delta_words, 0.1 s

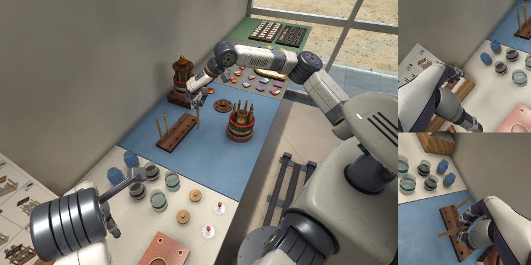R -22 537 643, 0 100 1, -99 0 -13, 5, tips 15 34 125, 25 54 126, 7 54 126, -9 41 63, -21 40 57. L -230 463 180, 0 100 0, 68 0 -73, 96, tips 15 12 123, 21 -106 124, 4 -106 125, -13 -107 122, -28 -104 102. Base. Camera 792, -2 74 67, 100 3 0

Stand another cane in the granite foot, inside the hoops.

R right 58 up 6 away 8 cw 4 close 5t501504499i499497499m500498499r500500501l500500500 L right 1 up 1 tipaway 0 B500500500
